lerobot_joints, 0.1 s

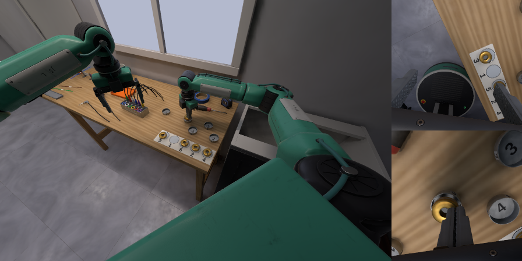R joints 73 45 -74 92 78 -94 -50, 632 -271 51, -1 0 -100, -100 -9 1, 1. L joints 96 14 -80 82 -86 102 -111, 615 0 241, 0 0 -100, 0 -100 0, 110. Torso joints 586. Camera 125 -39 554, 58 -32 -75, -48 -88 0
{"right_j1.pos": 72.7, "right_j2.pos": 45.0, "right_j3.pos": -74.3, "right_j4.pos": 92.2, "right_j5.pos": 78.3, "right_j6.pos": -93.7, "right_j7.pos": -50.2, "right_grip.pos": 1, "left_j1.pos": 96.2, "left_j2.pos": 14.3, "left_j3.pos": -79.7, "left_j4.pos": 82.0, "left_j5.pos": -85.8, "left_j6.pos": 102.5, "left_j7.pos": -111.2, "left_grip.pos": 100, "t1.pos": 585.5}

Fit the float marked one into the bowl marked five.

{"right_j1.pos": 72.3, "right_j2.pos": 45.0, "right_j3.pos": -74.5, "right_j4.pos": 92.2, "right_j5.pos": 78.0, "right_j6.pos": -93.2, "right_j7.pos": -50.3, "right_grip.pos": 0, "left_j1.pos": 96.1, "left_j2.pos": 14.3, "left_j3.pos": -79.7, "left_j4.pos": 82.0, "left_j5.pos": -85.8, "left_j6.pos": 102.5, "left_j7.pos": -111.3, "left_grip.pos": 100, "t1.pos": 585.5}
